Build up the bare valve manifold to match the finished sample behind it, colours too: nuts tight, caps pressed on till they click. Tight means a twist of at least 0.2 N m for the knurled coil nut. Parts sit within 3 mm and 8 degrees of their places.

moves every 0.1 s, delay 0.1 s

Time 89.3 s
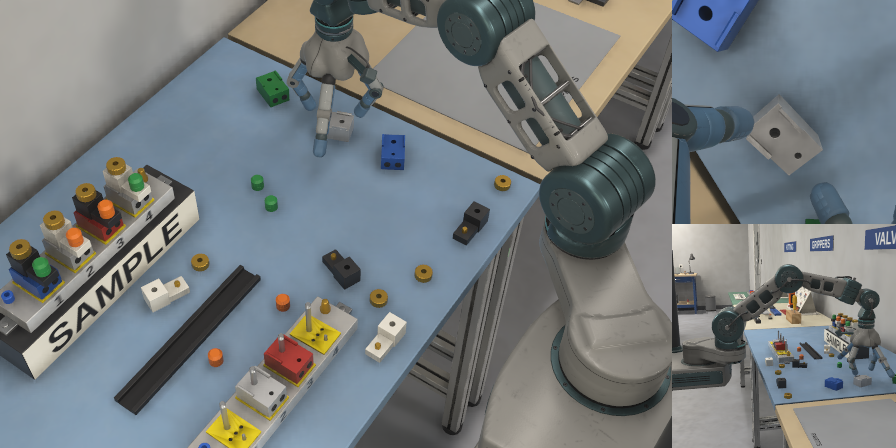C550 R502775540500600500402500520065t500458657i624500638m500542657r376500638e550691490

R501518500
R500516500
R499512500
R500508500
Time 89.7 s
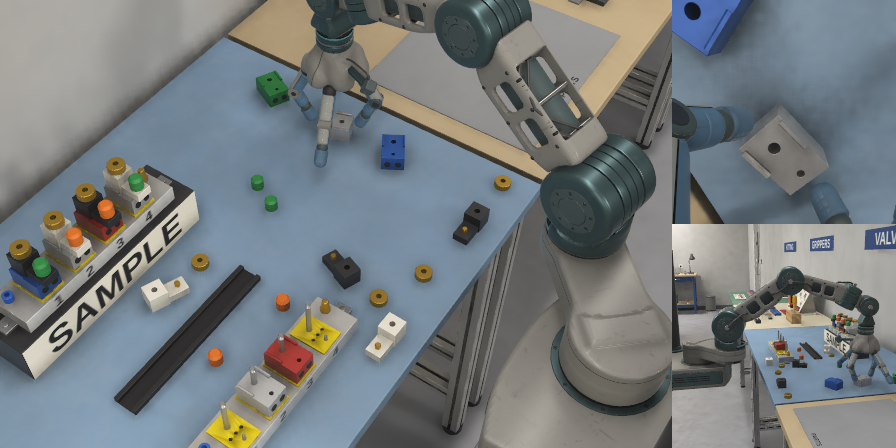C550 R502781540500600500402500520065t500458657i624500638m500542657r376500638e550693491

hold
hold
R500500500
Rt500510500m500489500
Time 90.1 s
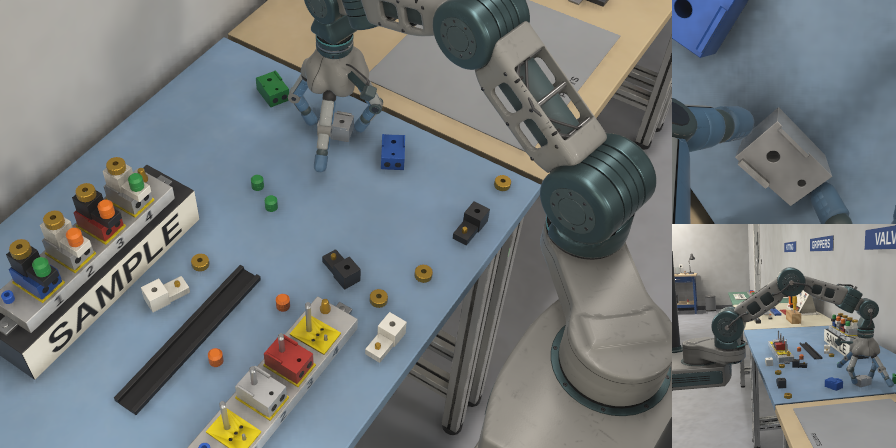C550 R502783540500600500402500520065t500458657i624500638m500542657r376500638e549694492

hold
Rt500510500m500489500
Rt500501499m500496498
Rt500506497i497500503m500488495r503500503
Rt500511495i493500506m500480491r507500506
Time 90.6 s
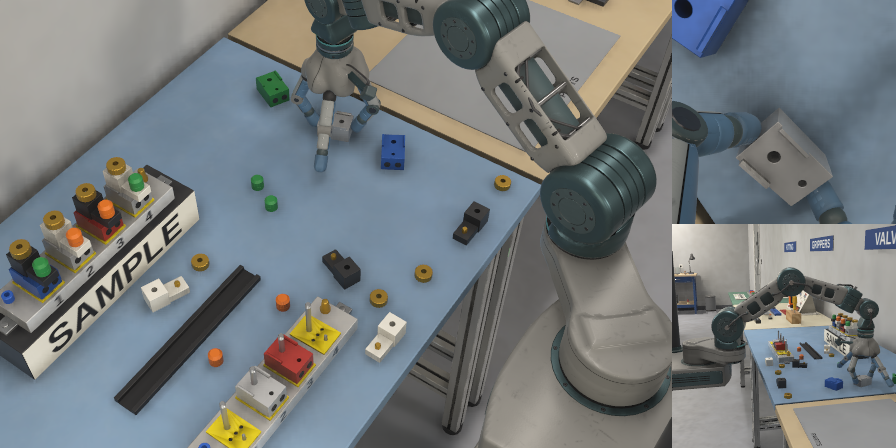C550 R502783540500600500402500520052t500465658i624500638m500536658r376500638e549694492

Ri493500506r507500506
Rt500514495i493500506m500479492r507500506
Ri493500505r507500505
Ri493500505r507500505
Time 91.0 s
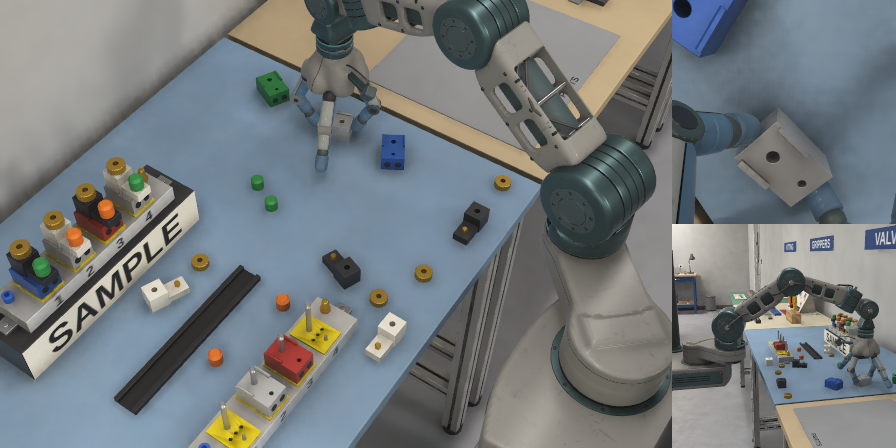C550 R502784540500600500402500520050t500465657i617500644m500534657r383500644e549694492

Ri493500505r507500505
R500495495500497500500i493500505r507500505
R499487486500493500500i494500504r507500504
R498482471500485500500i498500501r503500502
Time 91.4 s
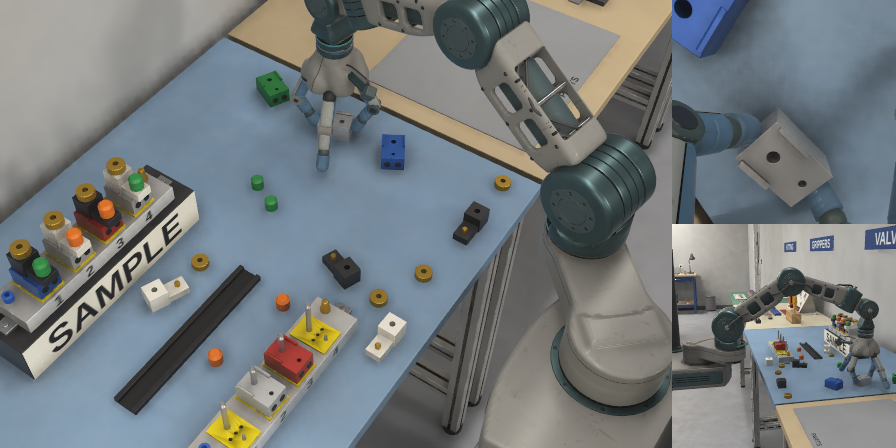C550 R502783539500600500402500519050t500465656i609500650m500535657r391500650e550693491

R497482455500474500500
R497485446500465500500i500500499r502500501
R497487443500460500500i497500501r501500500
R497487443499458500500i495500503
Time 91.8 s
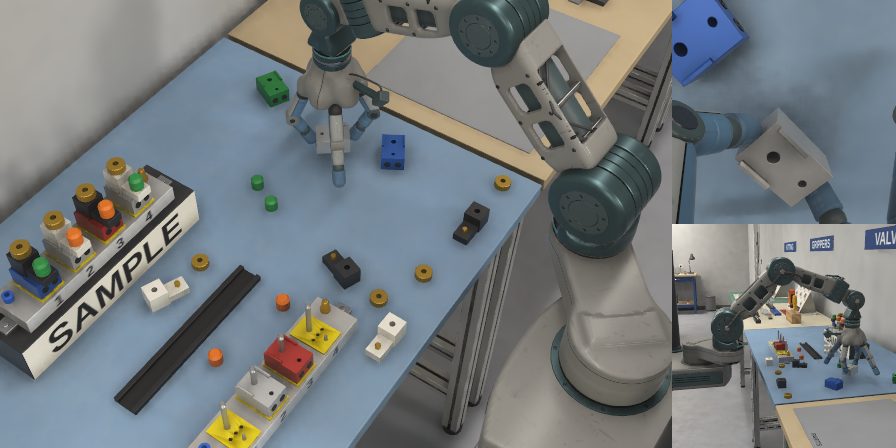C550 R501776522500600501401500483050t500465656i606500652m500535657r394500652e554684481

R496487443499456499500i493500504r502500501e512487474
R496488444499455499500i494500503r504500502
R497488444499455499500i497500501r505500502
R497488445499454500500
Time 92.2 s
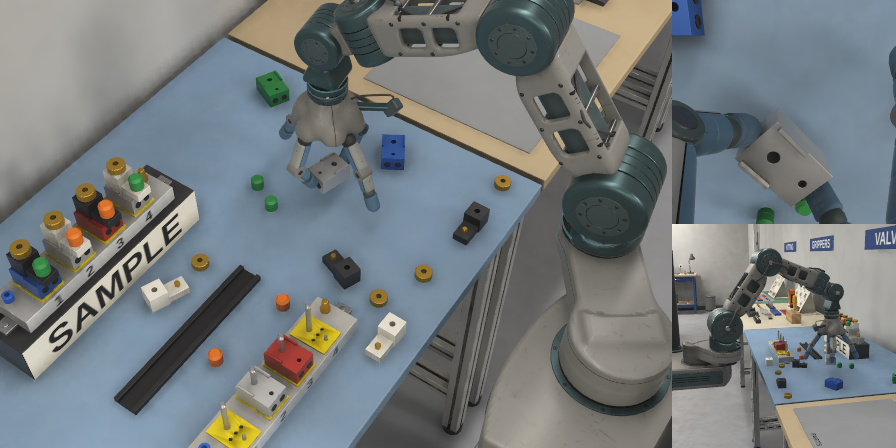C550 R499771498500600501432500427050t500465656i600500655m500535657r397500653e559677469

R496488445500454500500i499500500r503500501
R496487445500454500500
R496487445499454499500
R497488444499455499500
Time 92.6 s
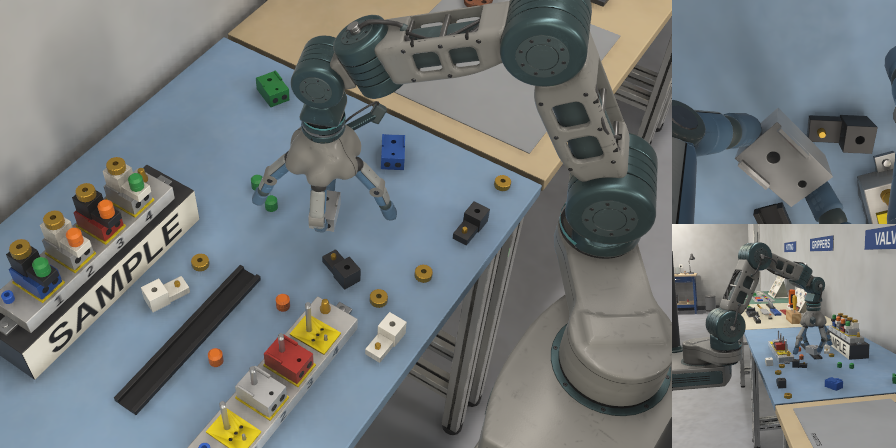C550 R497766474499600501494501400050t500465656i598500655m500535657r401500655e563672459

R496488443500457499500
R496487443500459500500
R496487443499461500500
R497489449499466500500
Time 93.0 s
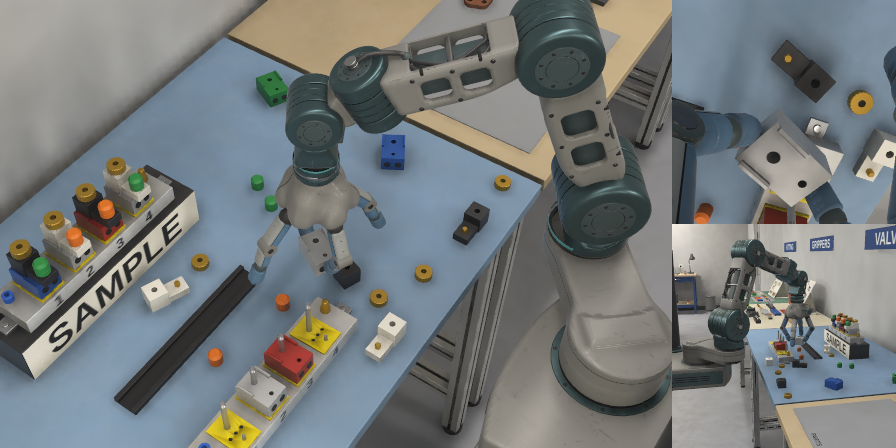C550 R495760450500600501556501417050t500465656i598500656m500535657r401500655e563670452

R498491458500474499500
R498495472500484500500
R499500487499493500500
R500502498
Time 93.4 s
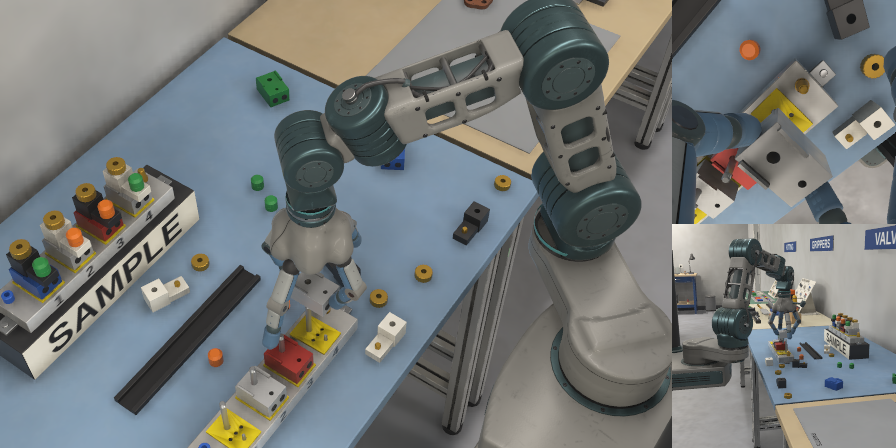C550 R494757431500600501584500446050t500465656i598500656m500535657r401500655e561669447

R500502501
R500502501
hold
hold
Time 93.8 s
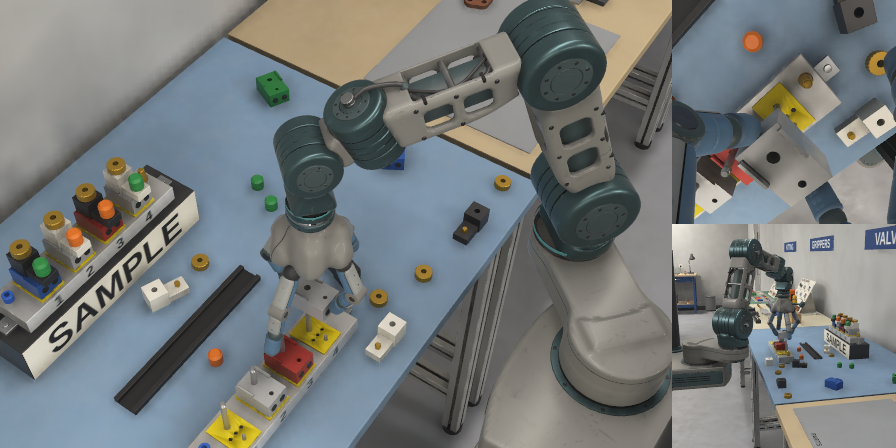C550 R494758431500600500585500447050t500465656i598500656m500535657r401500655e561669446

hold
R500501499
R500503499
R500504499
R500504500
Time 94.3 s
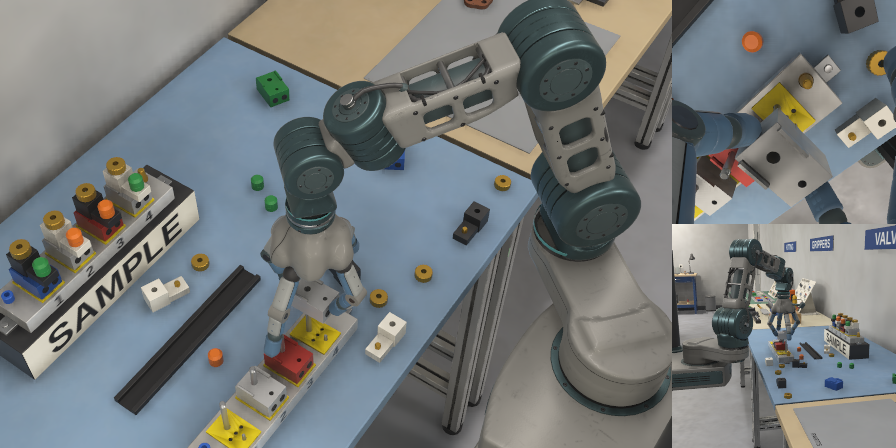C550 R494759431500600500585500447050t500465656i598500656m500535657r401500655e560669446

R500504500
R500503500
R500503500
R500504500
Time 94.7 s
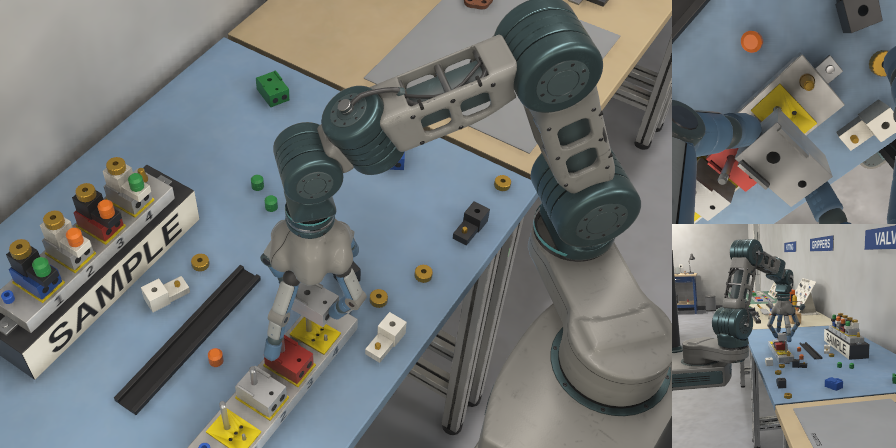C550 R494761431500600500585500447050t500465656i598500656m500535657r401500655e560669446

R500505500
R500504500
R501502500
hold
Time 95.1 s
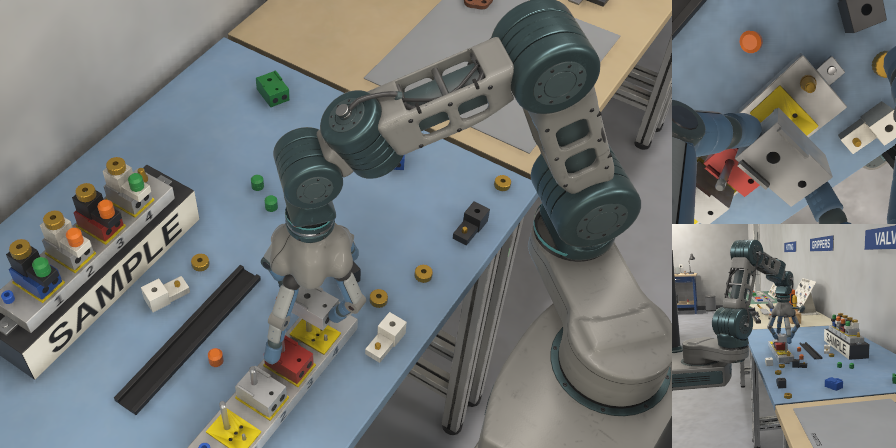C550 R494763431500600500585500447050t500465656i598500656m500535657r401500655e559670446

hold
R500504500499500501500e501504501
R500510500498500502500
R500514501495500503500
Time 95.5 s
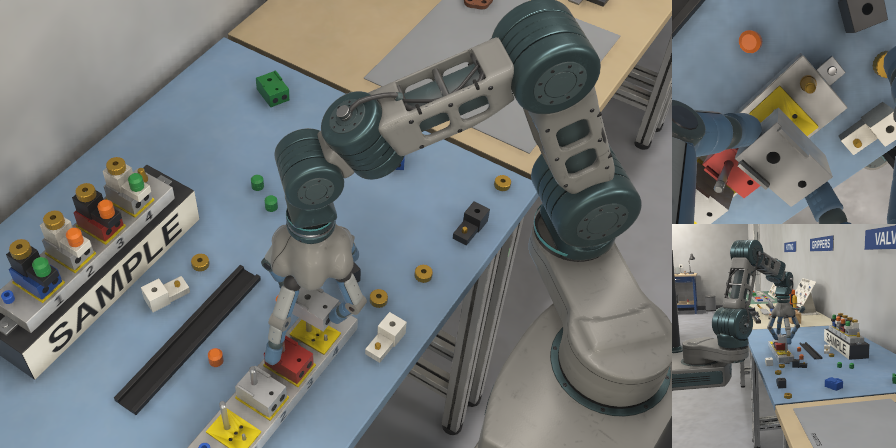C550 R494764431500600499585500447050t500465656i598500656m500535657r401500655e559670446

R500516502492500505500
R501517502490500506500
R501516502491500506500
R501513501494500504500
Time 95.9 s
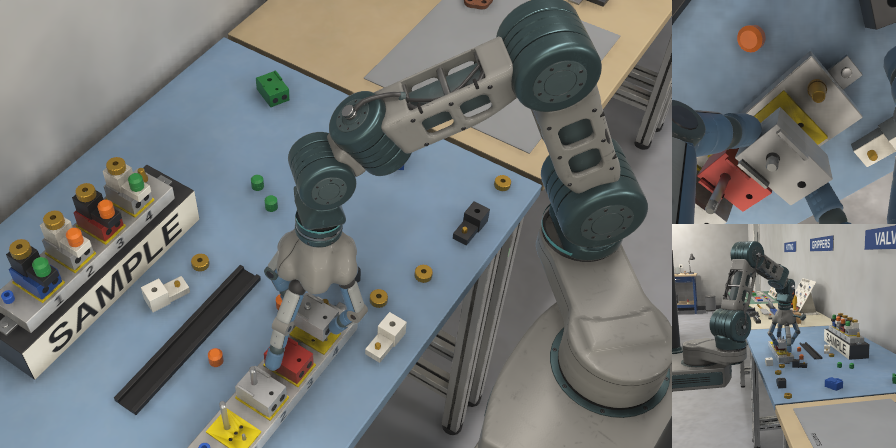C550 R494770431493599489585500447050t500465656i598500655m500535657r402500655e561671449

R500511500
R500509500
R500506500
hold
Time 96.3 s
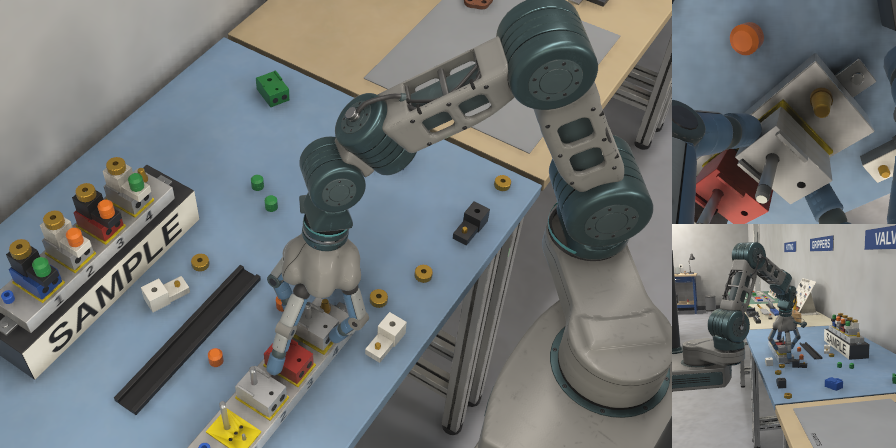C550 R494776431490598484585500447050t500465656i598500655m500535657r402500655e560672450

R500501500t500510497m500484494r501500501
Rt500503499m500494498r501500500
Rt500499500m500501500r499500500
Rt500497500m500503500r499500500
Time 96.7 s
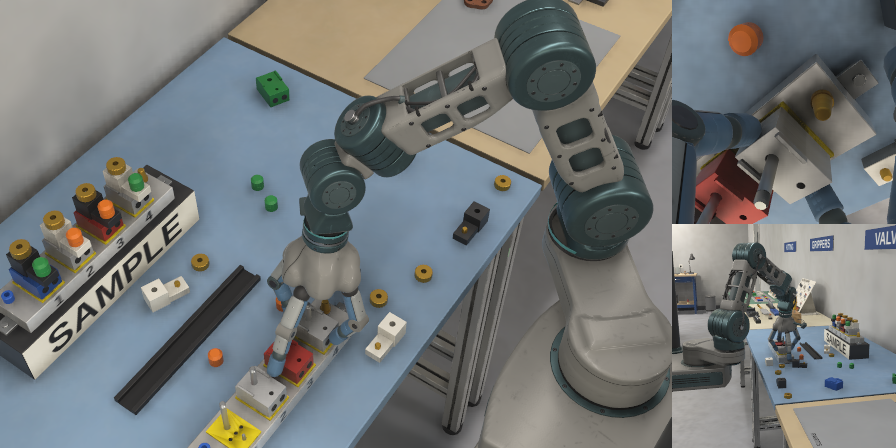C550 R494776431490598484585500447053t500464657i598500655m500536657r402500655e560672450

Rt500496500m500504500
hold
Ri505500498m500503500r496500497
Ri515500491r487500493
Rt500499501i518500489r485500491
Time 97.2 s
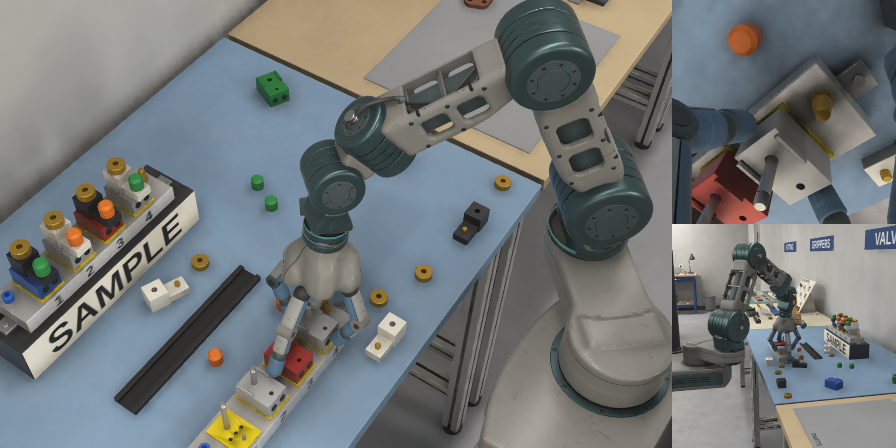C550 R494776431490598484585500447060t500461657i598500655m500540657r400500655e560672450

Rt500498501i517500489m500501500r486500491
Ri513500490r487500490
Rr490500492
Ri506500495r494500495
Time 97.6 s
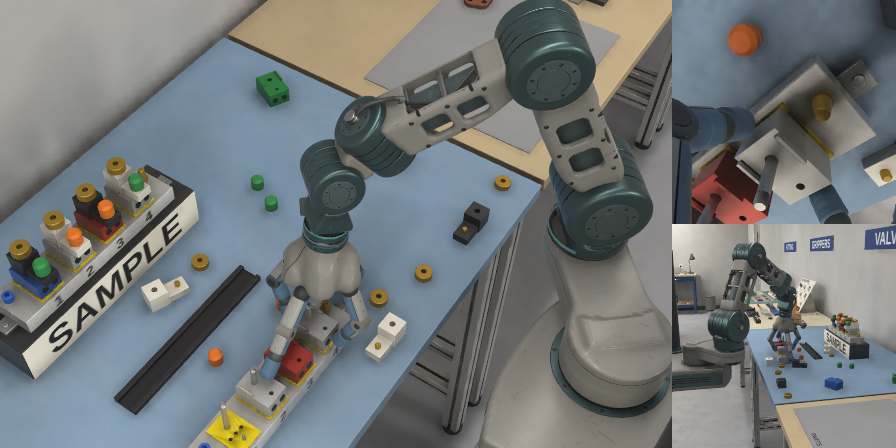C550 R494776431490598484585500447063t500459657i618500643m500541657r384500645e560672450

R500497500t500499500m500501500r496500496
R501482501
R502467505500501500500
R508467523500506498500
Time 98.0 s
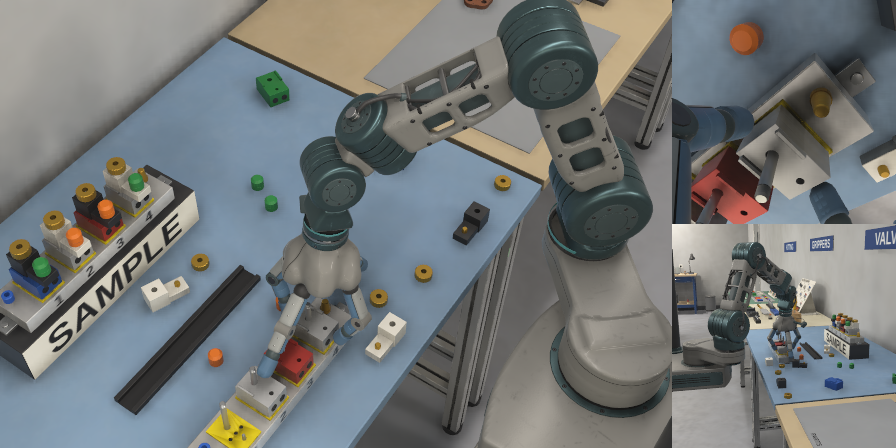C550 R494773431490598484585500447064t500458658i624500638m500541657r377500639e562672450

R514477542500511497500
R517491554501515496500
R519502557501518495500
R519507557501521495500
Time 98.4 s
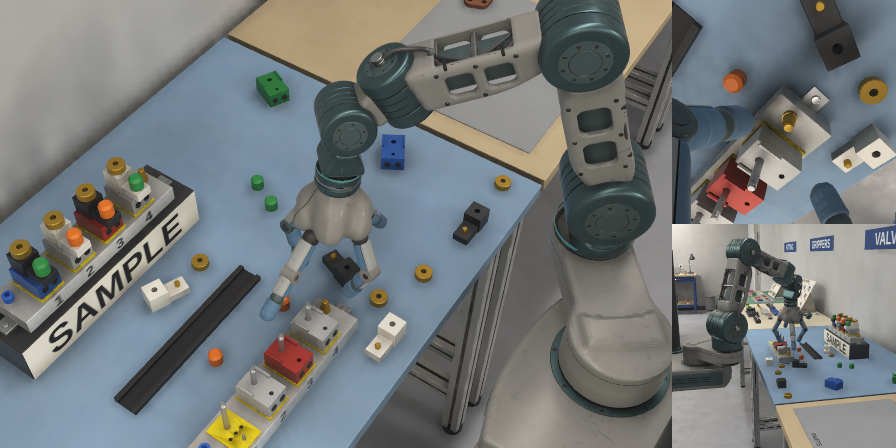C550 R500763446490599486576498435065t500458658i624500638m500542657r376500638e571669455

R519508558502522495500
R519507558502522495500
R519507557503522495500e506505515
R519507557503522496500
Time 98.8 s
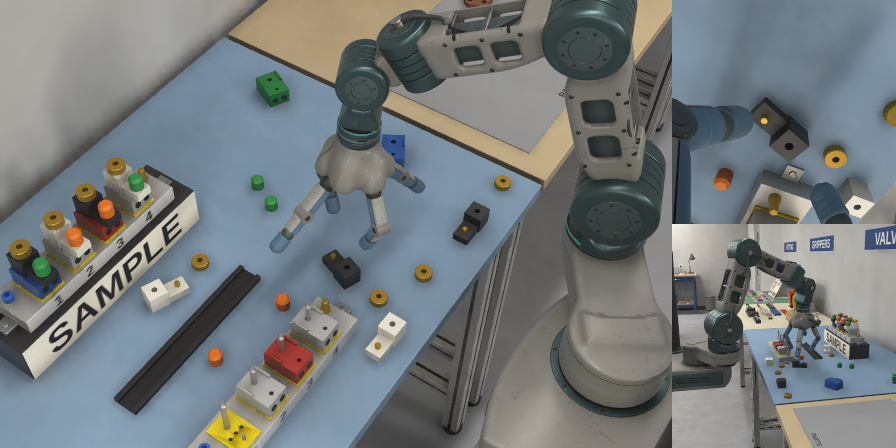C550 R508766471494599490552494415065t500458658i624500638m500542657r376500638e574670460

R520507557503523497500
R518507558503522497500
R518507557503521497500
R519507557503520497500
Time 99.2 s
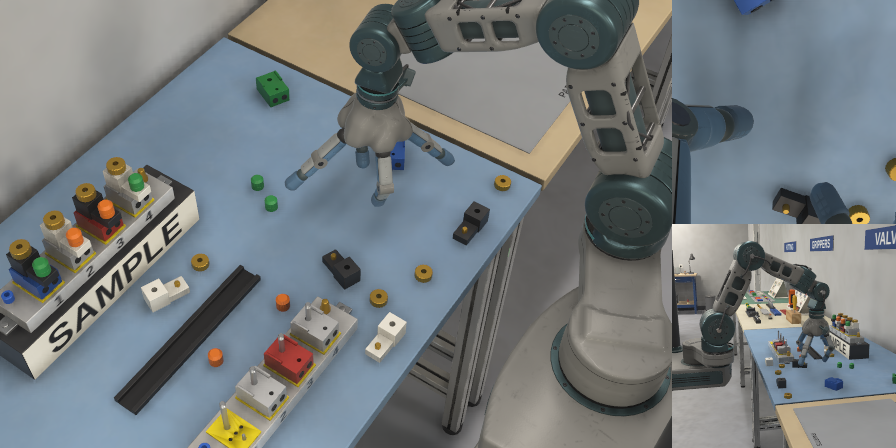C550 R516769496497600495521495402065t500458658i624500638m500542657r376500638e575672468

R518508556504518498500
R515510547503514499500
R512510535502510499500
R506507519
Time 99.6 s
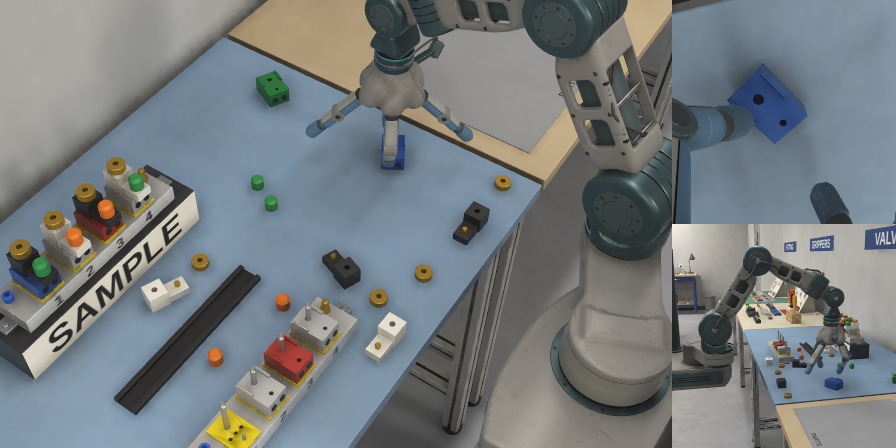C550 R524773519499600498494498400065t500458658i624500638m500542657r376500638e574676477

R501503506
hold
R500499499501500500500
R500500500
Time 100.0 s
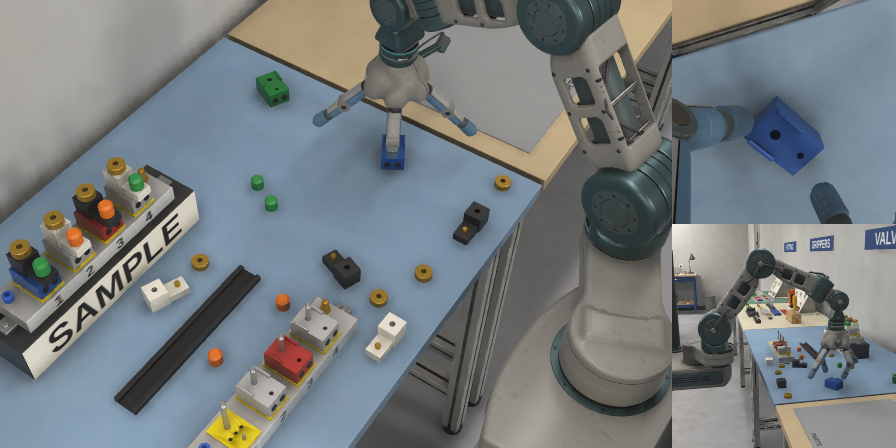C550 R526775524500600499490499400065t500458658i624500638m500542657r376500638e573678480

R500501500
R500507500
R499514500
R499517499
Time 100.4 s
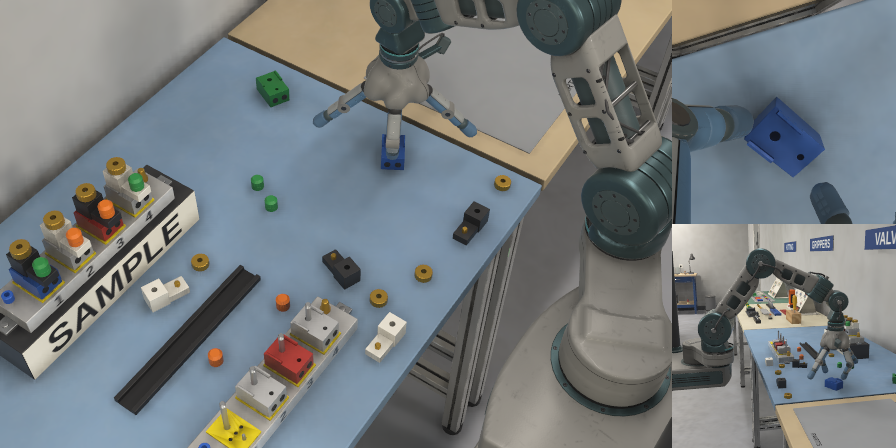C550 R526776524500600500490500400065t500458658i624500638m500542657r376500638e573678480

R500516499
R501512500
R500508500
R500504500
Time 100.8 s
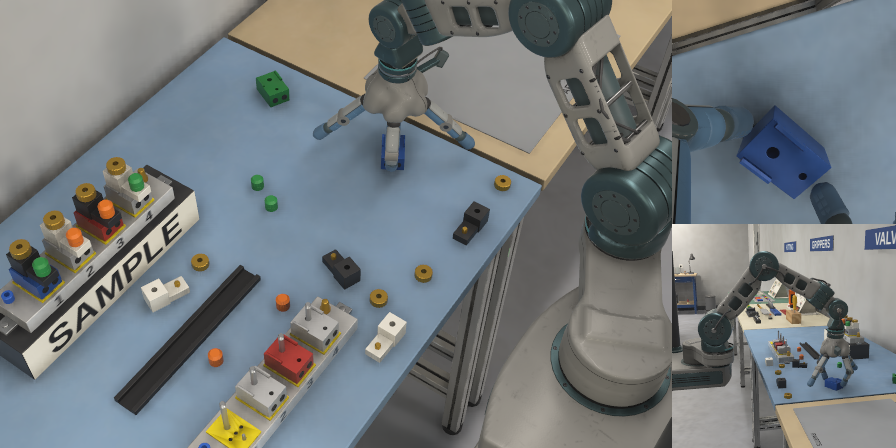C550 R526782524500600500490500400065t500458658i624500638m500542657r376500638e571680481

hold
hold
Rt500506500m500495500
Rt500512500m500489500
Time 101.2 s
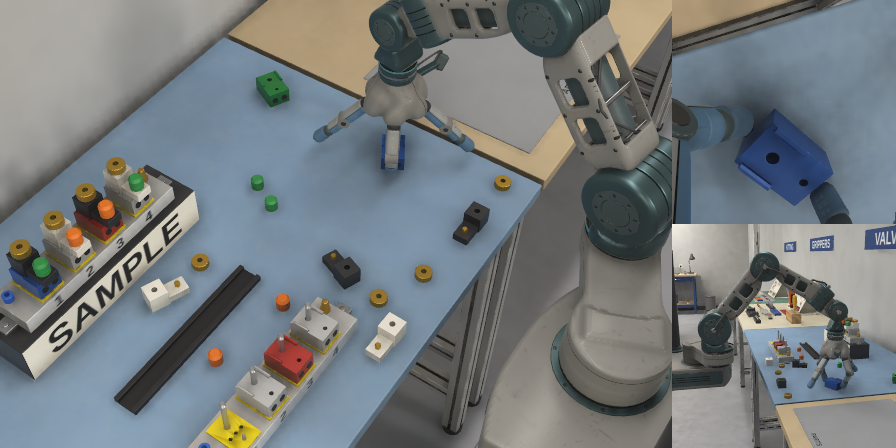C550 R526784524500600500490500400065t500458658i624500638m500542657r376500638e570680482

Rm500489500
Rt500503499i499500501m500495499
Rt500506496i495500504m500488495r503500502
Rt500512494i493500506m500480491r506500505
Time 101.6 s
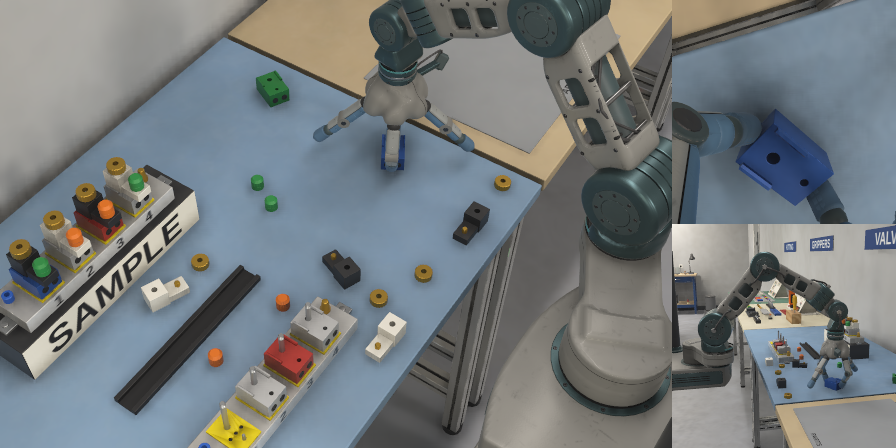C550 R526783524500600500490500400053t500465658i623500639m500536658r376500638e570680482

Rt500513495i493500506m500479492r507500506
R500499500t500514495i493500505m500479492r507500505
Ri493500505r507500505
Ri493500505r507500505
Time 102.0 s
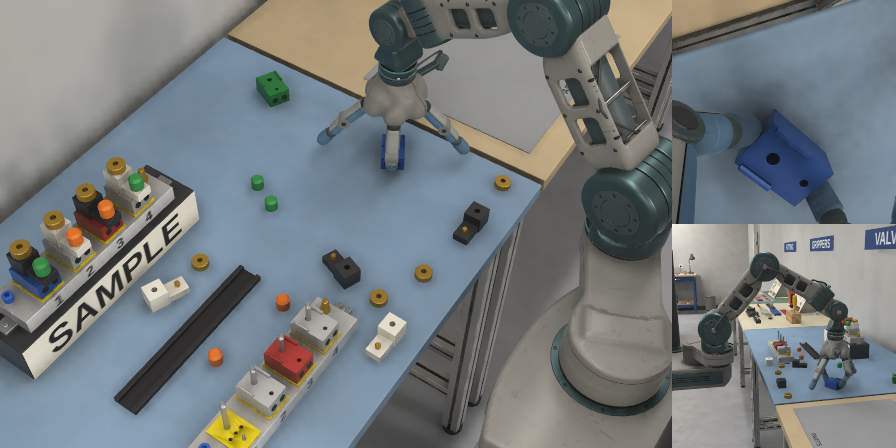C550 R526784524500600500490500400050t500465656i615500646m500535657r384500645e570681482

Ri493500505r507500505
R500498499t500513496i493500505r507500505
R498492492i493500504r507500504
R496484482i495500503r507500504
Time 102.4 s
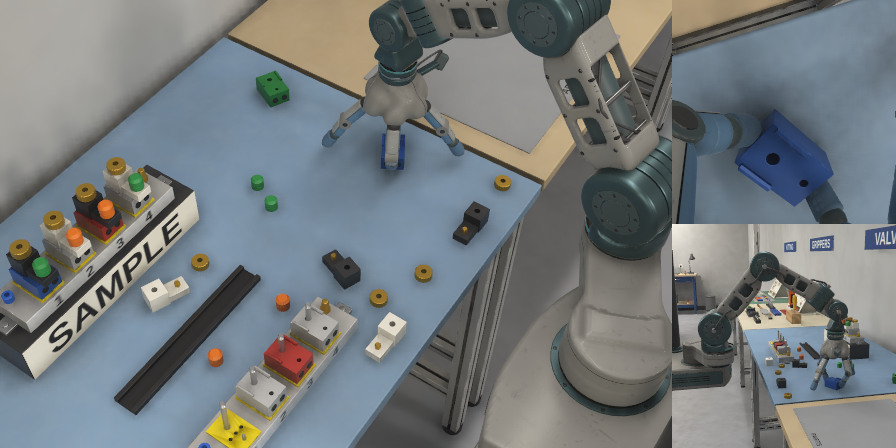C550 R526783524500600500490500400050t500465657i607500651m500535657r392500650e570680481

R493480466r507500504
R490479453i496500502r507500503
R488481447500498500500
R488482446500494500500e509489474
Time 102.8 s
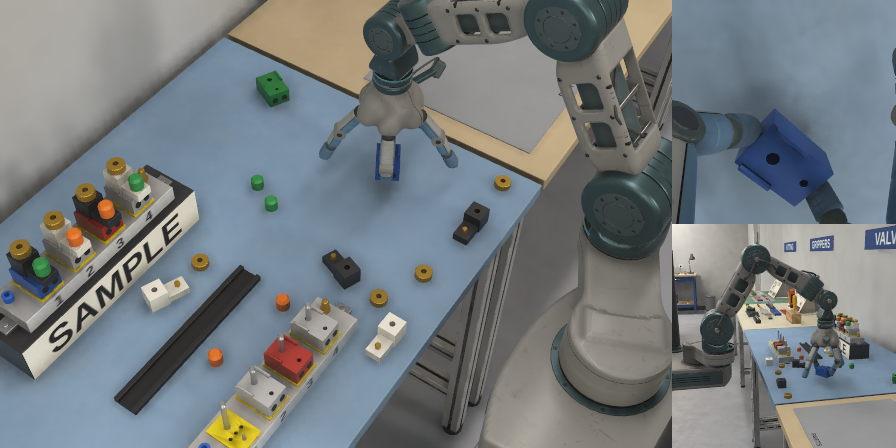C550 R522775508500600501490501400050t500465657i602500654m500535657r400500655e573675473

R488482445499490499500e509492477
R488482445499487499500i498500501r501500501
R488483445499485500500
R488483445499483500500
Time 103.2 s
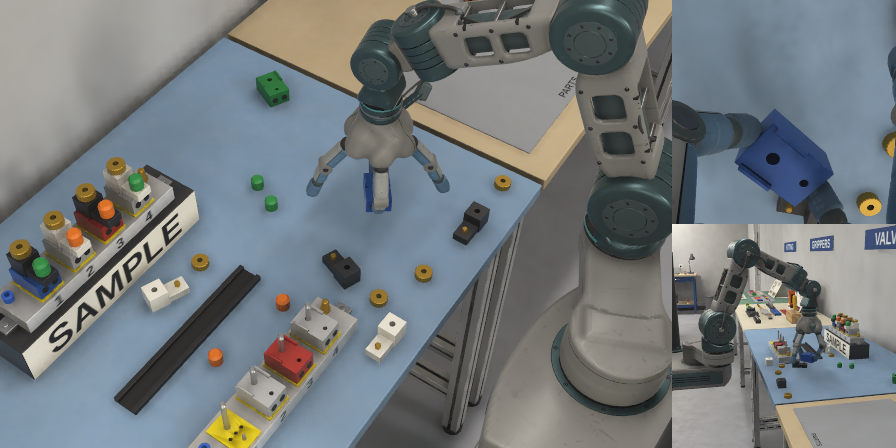C550 R517767484500600501506501400050t500466657i600500655m500535657r402500656e577670462

R488483446499482500500
R487483446499482500500
R485484446499482499500
R483486446499482499500
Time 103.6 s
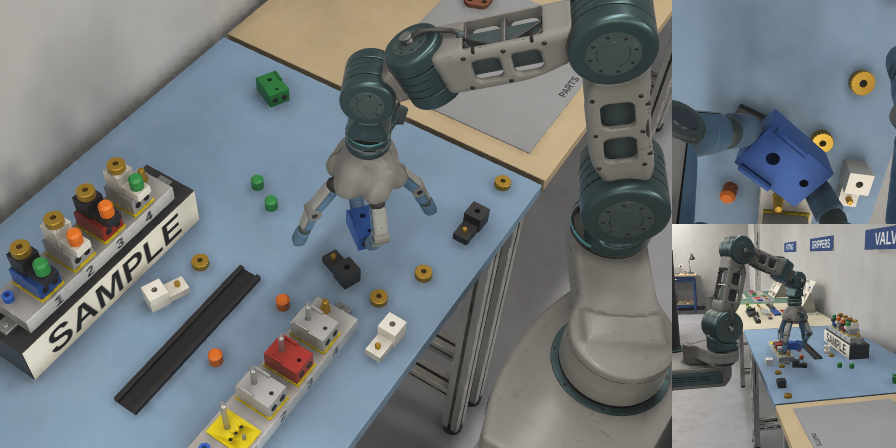C550 R511760461499600500532501405050t500466657i599500655m500535657r403500656e578667455

R477490447500481500500
R473494450500481500500
R469498451499482500500
R466500452499483500500
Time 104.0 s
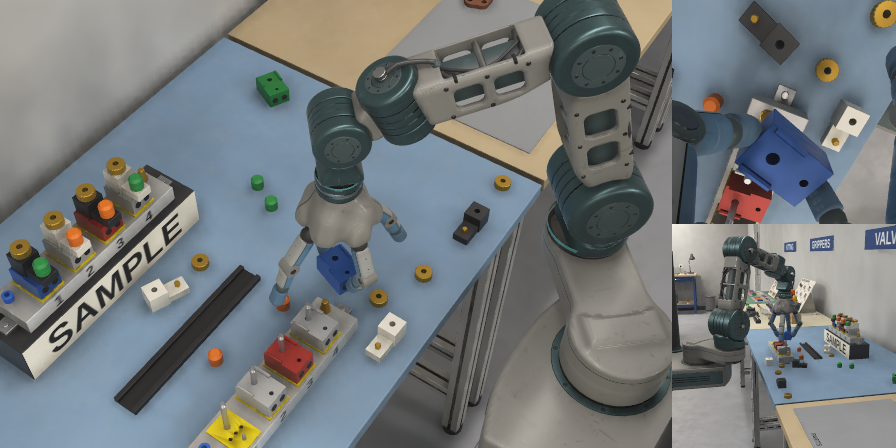C550 R501756439500600501557500418050t500466657i599500655m500535657r403500656e570667450

R466500453500484500500
R466500453500485500500
R466500453499487501500e463513478
R466500453499489501500
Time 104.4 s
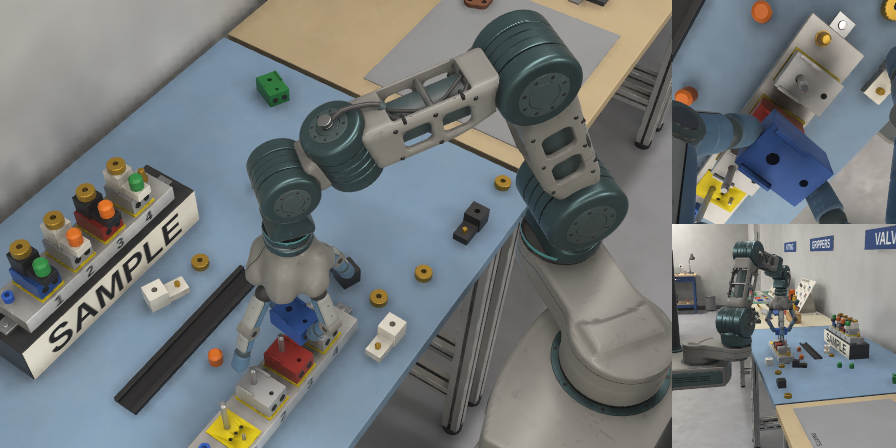C550 R486757418501600500574500433050t500466657i599500655m500535657r403500656e553670442

R467499453500493501500
R467499453
R472500460
R479500470
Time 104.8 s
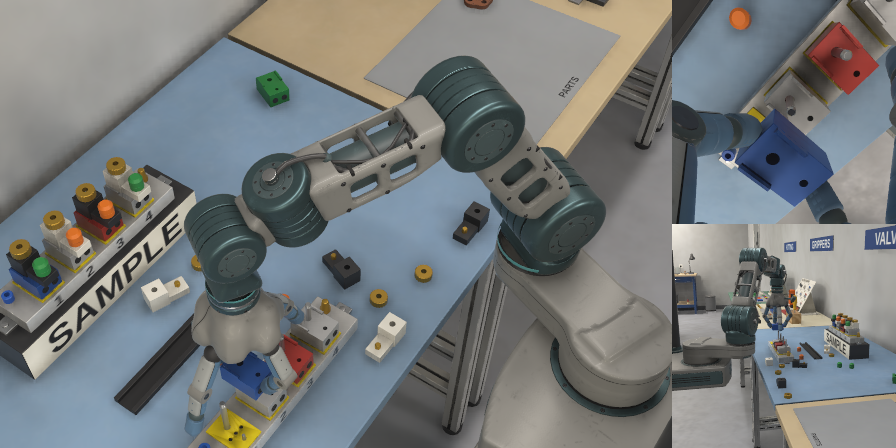C550 R472756398501600500580500440050t500466657i599500655m500535657r403500656e537676430

R489502484
R496503495
R500503501
R500502501
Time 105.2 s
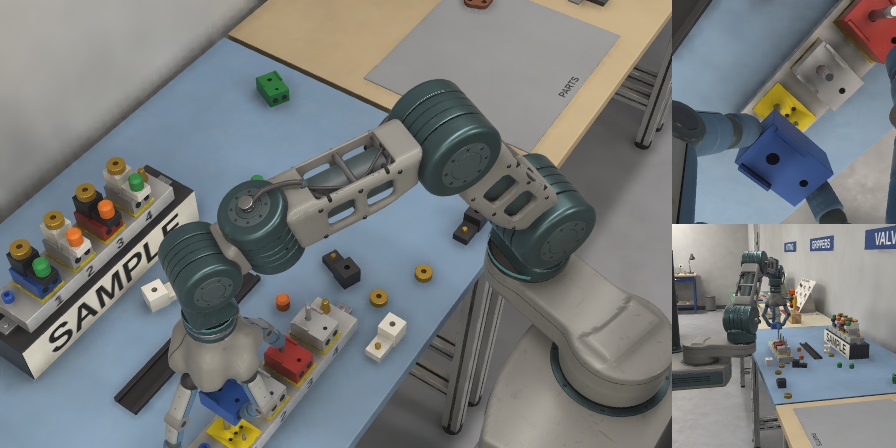C550 R468758392500600500580500439050t500466657i599500655m500535657r403500656e531679425

hold
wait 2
R501499500
hold
R501499500
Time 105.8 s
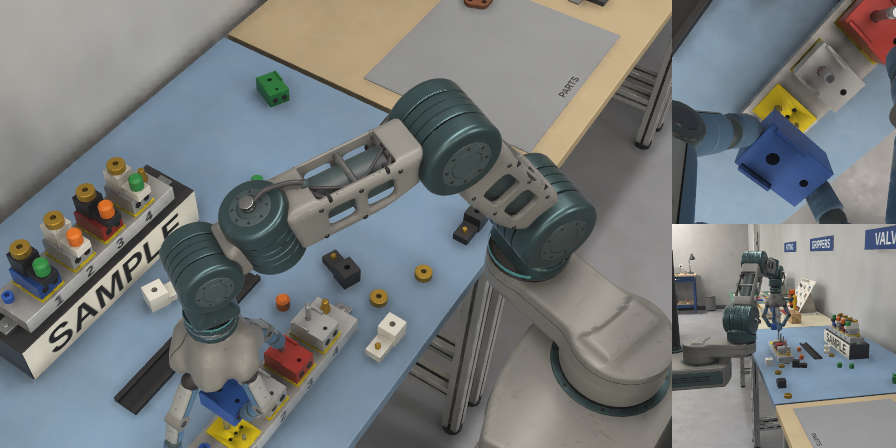C550 R468758392500600500580500440050t500466657i599500655m500535657r403500656e531679425

hold
hold
R500501500500499500500
R500503500
R500504500
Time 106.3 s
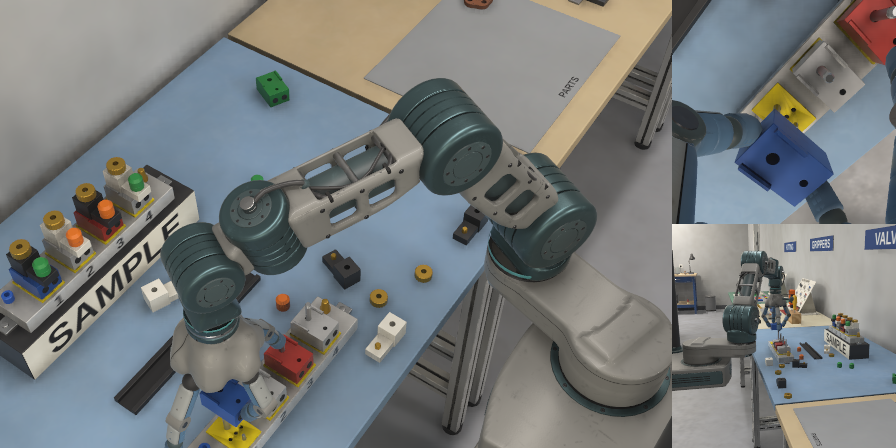C550 R468759392500600500580500440050t500466657i599500655m500535657r403500656e531679425

R500504500
R500503500
R500503500
R501504500
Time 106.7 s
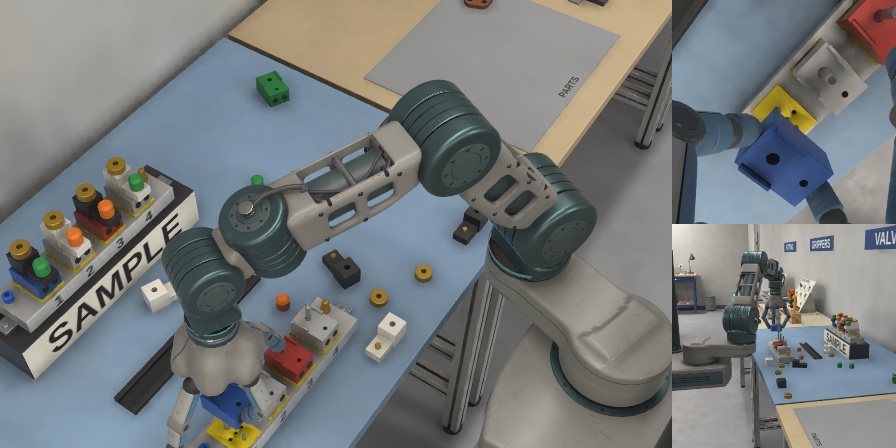C550 R468760392500600500580500440050t500466657i599500655m500535657r403500656e531679425

R501505501
R500504501
R500504500
hold
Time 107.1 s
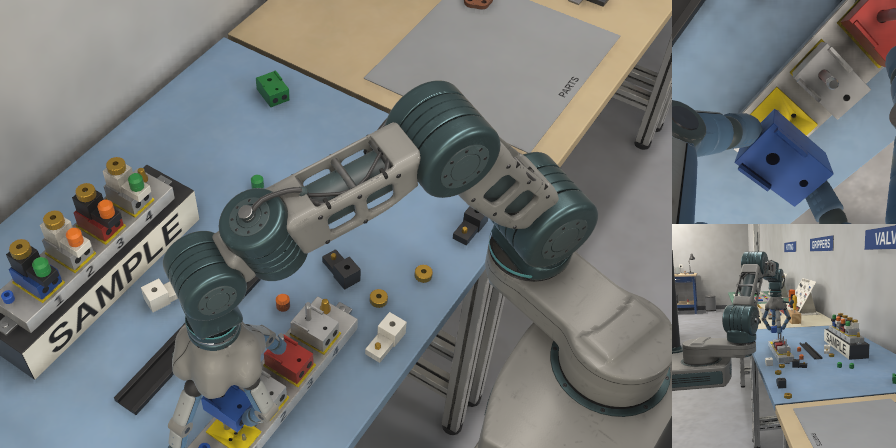C550 R468762393500600500580500440050t500466657i599500655m500535657r403500656e530680425

hold
hold
R500505500500500499500
R499510499502500498500
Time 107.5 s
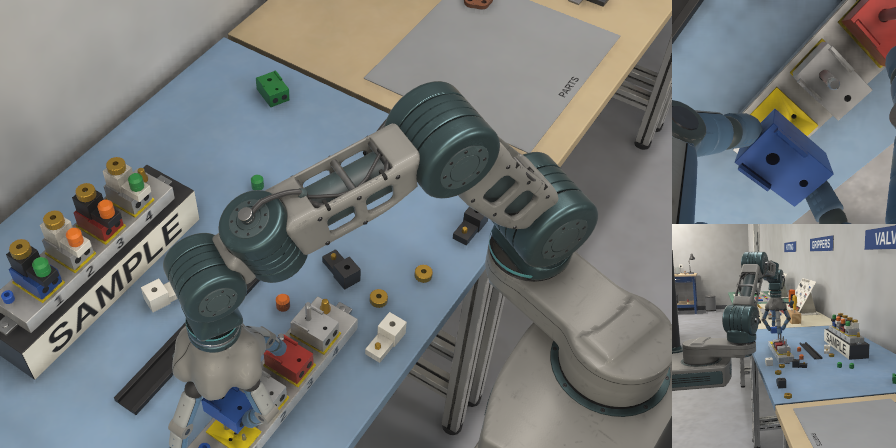C550 R468763393500600500580500440050t500466657i599500655m500535657r403500656e530680425

R499514499505500496500
R499516499508500495500
R499517498509500494500
R499516498509500494500
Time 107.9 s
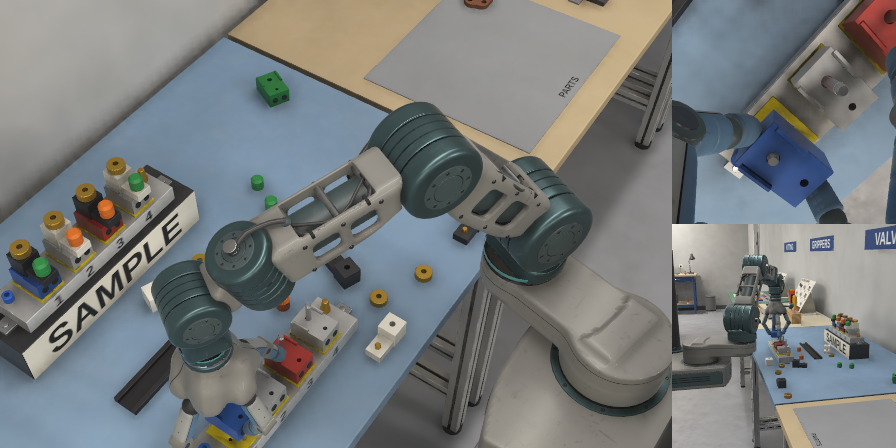C550 R468769392506599508580500440050t500466657i599500655m500535657r403500656e526683420

R500514499506500496500i499500500m500478491
R501511499e495510494
R501508500e499506499
R500506500
